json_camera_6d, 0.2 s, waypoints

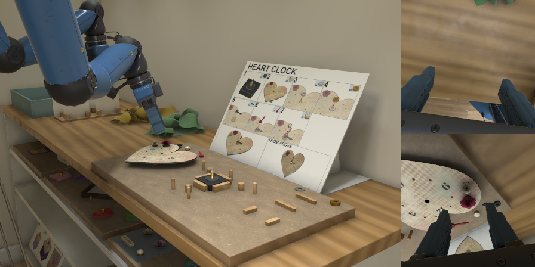R -118 -22 1219, 35 90 26, -8 -25 97, 52. L -319 -164 1408, 9 96 27, 54 18 -82, 94. Base. Camera 384, -1 -97 -25
{"right": {"position": [-0.118, -0.022, 1.219], "rotation": [-0.932, 0.363, 0.014, -0.082, -0.248, 0.965], "gripper": 0.052}, "left": {"position": [-0.319, -0.164, 1.408], "rotation": [0.835, -0.221, 0.504, 0.543, 0.181, -0.820], "gripper": 0.094}, "base": [0.000, 0.000, 0.000]}

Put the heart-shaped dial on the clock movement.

{"right": {"position": [-0.117, -0.021, 1.219], "rotation": [-0.932, 0.363, 0.014, -0.082, -0.248, 0.965], "gripper": 0.052}, "left": {"position": [-0.319, -0.163, 1.408], "rotation": [0.835, -0.221, 0.504, 0.543, 0.181, -0.820], "gripper": 0.094}, "base": [0.000, 0.000, 0.000]}
